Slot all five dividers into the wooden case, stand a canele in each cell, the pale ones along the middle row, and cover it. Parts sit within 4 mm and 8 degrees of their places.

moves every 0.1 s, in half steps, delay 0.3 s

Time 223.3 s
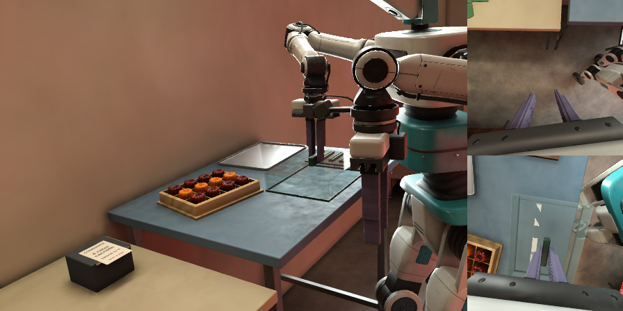C516 R551601563496600495579500439015e554518639 L550590417500600500547500588050e623538405

R417500512500508500500e496510499
R416500514e494510495
R416498514500506503500
R417498512500506503500
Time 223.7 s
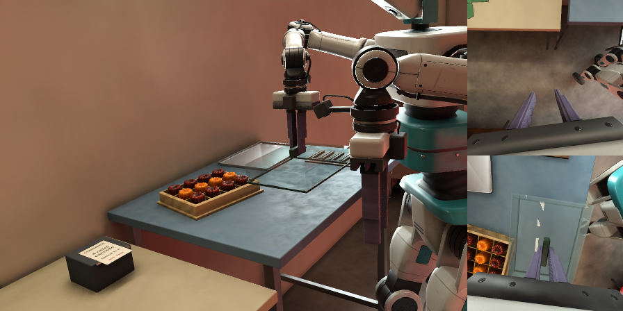C516 R536596565497600495577499436015e555516641 L550590417500600500547500588050e623538405

R417498512499506502500
R417498512499506502500
R417498512500506503500
R417498512500506503500
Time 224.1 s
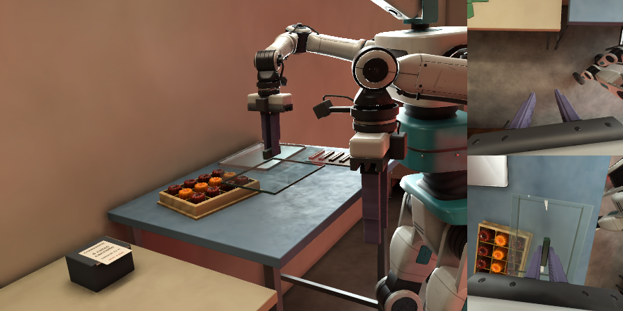C516 R518596568497600496574499433015e553519639 L550590417500600500547500588050e623538405

R417498512502506501500
R417498512502506501500
R417498512499506502500
R417498512500506503500
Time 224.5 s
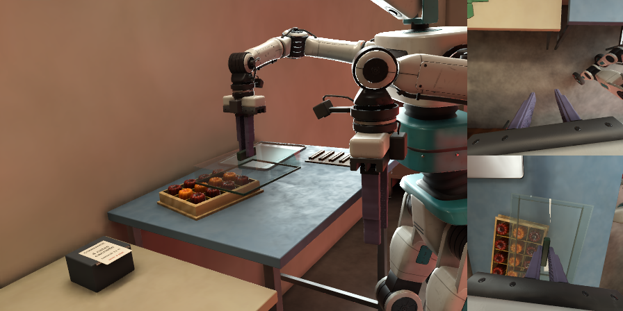C516 R499596571497600496571499430015e549522633 L550590417500600500547500588050e623538405

R420498512500506503500
R426496509500506503500
R444498508
R465498505500502503500
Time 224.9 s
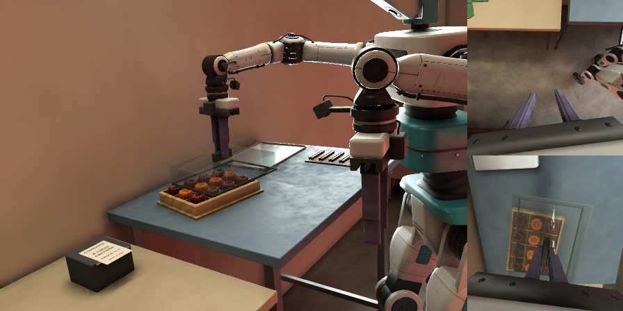C516 R481596574497600496568499427015e545526622 L550590417500600500547500588050e623538405

R483498502
hold
hold
hold
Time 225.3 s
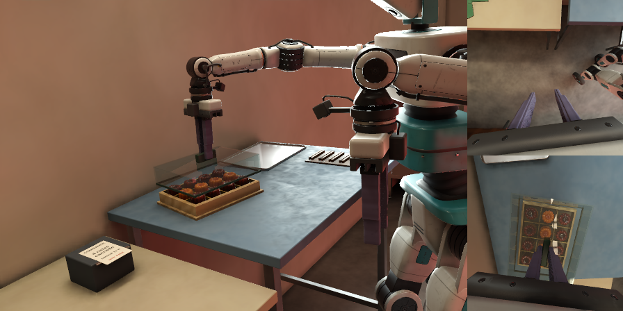C516 R470596575496600496566499425015e542529609 L550590417500600500547500588050e623538405

hold
R502500501
R502504501
R502508501
R500510500
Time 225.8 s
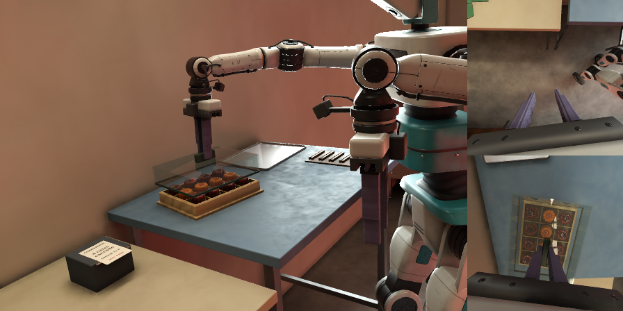C516 R470596575495600496566500425015e542530608 L550590417500600500547500588050e623538405

R500510500
R501508498
R503508500
R502510501
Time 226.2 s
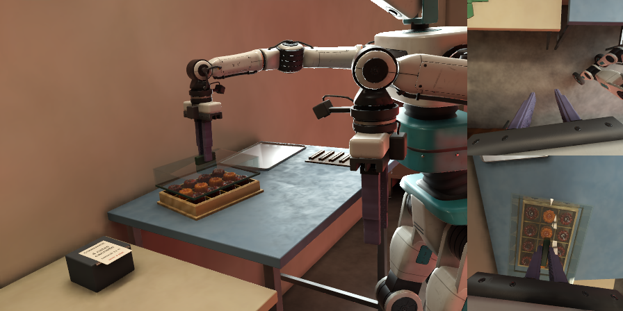C516 R470598576495600496566500425015e542530609 L550590417500600500547500588050e623538405

R500510500
R500508500500502500500
R501508498
R500508500
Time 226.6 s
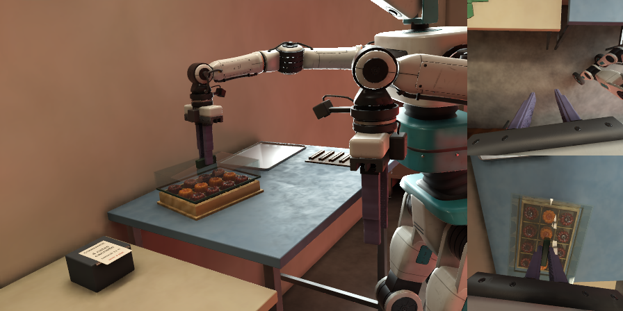C516 R470601576495600496566500425015e542532609 L550590417500600500547500588050e623538405

R500508500
R500510500
R500510500
R500508500
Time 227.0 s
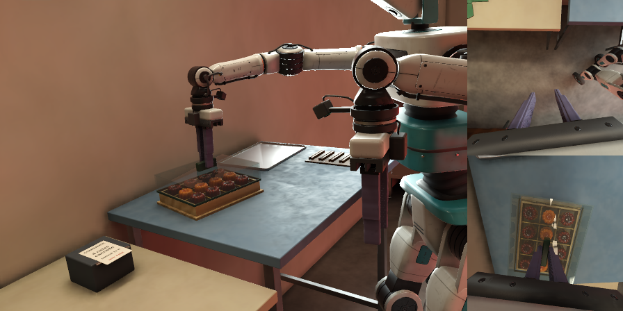C516 R470603576495600496566500425015e542533609 L550590417500600500547500588050e623538405

R501508498
R501508498
R502508501
R499510502
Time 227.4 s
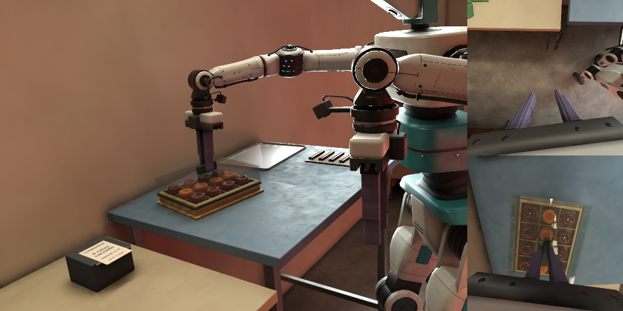C516 R470606576495600496566500424015e542534609 L550590417500600500547500588050e623538405

R499510502
R500508500
R501508498
R501510498
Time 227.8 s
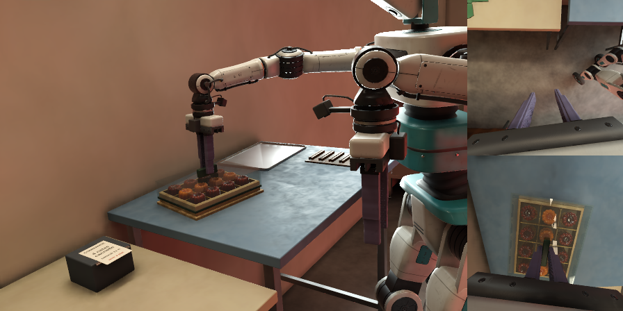C516 R470608576495600496566500424015e542535609 L550590417500600500547500588050e623538405

R500508500
hold
hold
R502502501500500500524
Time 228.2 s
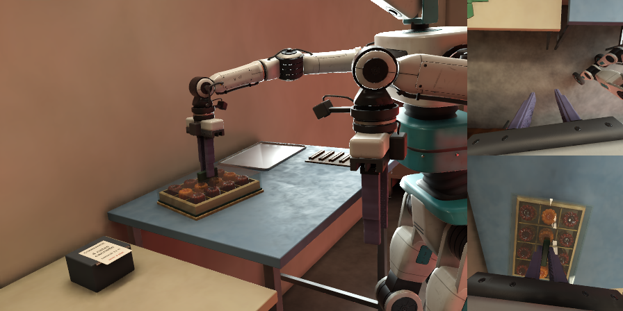C516 R470611575495600496566500424015e542537609 L550590417500600500547500588050e623538405

hold
hold
R500502500
hold
hold
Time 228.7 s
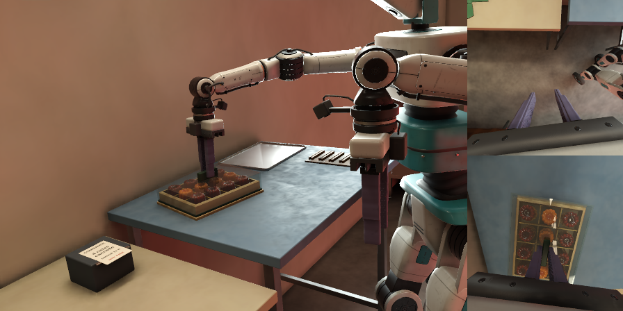C516 R470611576495600496566500425015e542537609 L550590417500600500547500588050e623538405

hold
R500490500
R500474500
R502450501
R507430501
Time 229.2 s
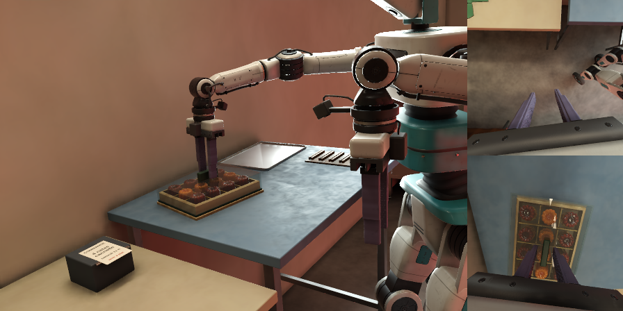C516 R470611576495600496566500425039e542537609 L550590417500600500547500588050e623538405

R520422504501500498500
R538424508e512444539
R551432511503500497500e519444549
R558440511e518458551
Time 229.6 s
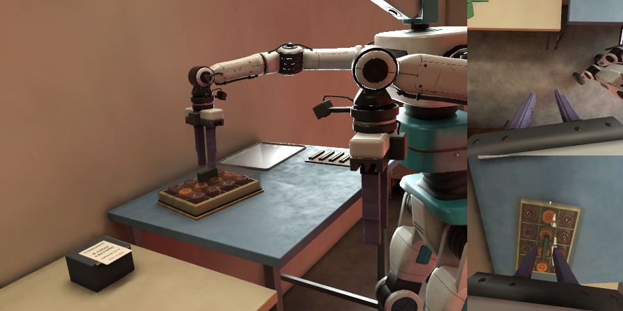C516 R471601576495600496566500424039e542531611 L550590417500600500547500588050e623538405

R546454507501500496500e516472537
R529470506
R514486501
R507496501
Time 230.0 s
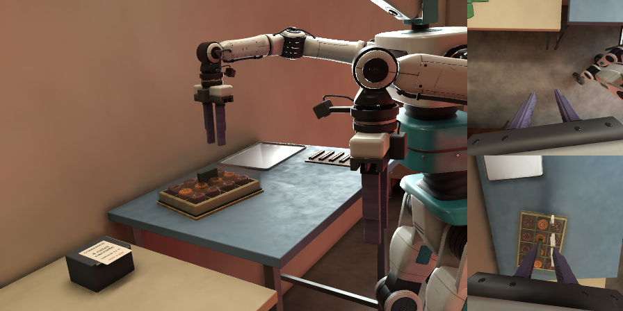C516 R481585578496600498566501424039e546520621 L550590417500600500547500588050e623538405

R502500501
hold
hold
hold
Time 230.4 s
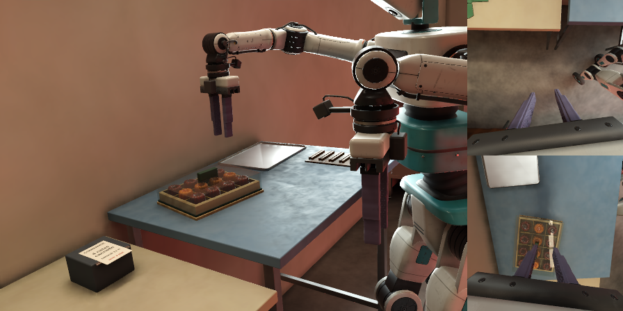C516 R485581578497600498566500424039e548518624 L550590417500600500547500588050e623538405

hold
hold
hold
hold
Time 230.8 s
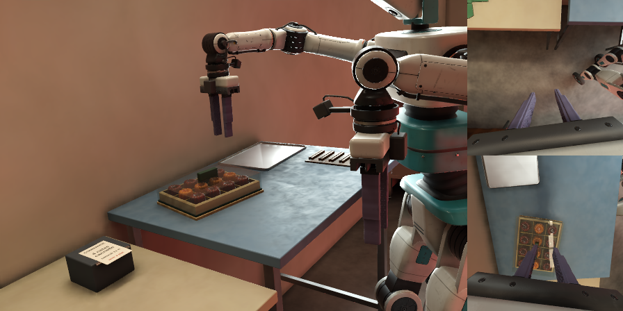C516 R485581579498600498566500424039e547518624 L550590417500600500547500588050e623538405

hold
hold
hold
hold
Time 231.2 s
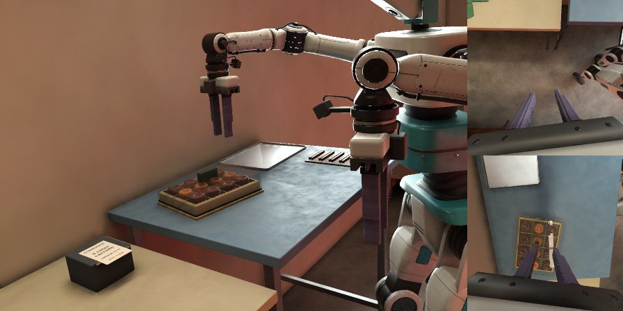C516 R485581579498600498566500424039e547518624 L550590417500600500547500588050e623538405

done
